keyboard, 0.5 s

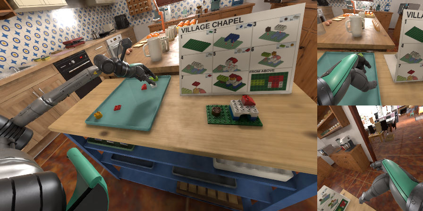R 452 -79 -18, 9 54 84, 99 1 -11, 96, tips 15 -12 123, 21 106 124, 4 106 125, -13 107 122, -28 104 102. L -75 248 500, 63 77 -1, -1 0 -100, 28, tips 15 -17 124, 15 -76 125, 6 -44 74, -10 -40 66, -21 -39 59. Base. Head 38 25. Camera 345, -12 63 77, 98 20 0

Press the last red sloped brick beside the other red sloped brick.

L> a79 f21 w70 q3
